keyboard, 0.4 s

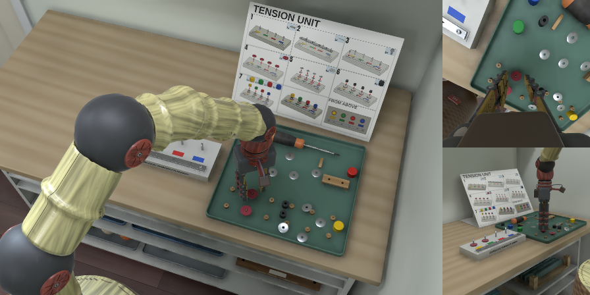R 53 1103 627, 0 100 0, 96 0 27, 39. Camera 1153, -2 83 56, 100 3 0

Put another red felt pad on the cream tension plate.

> f3
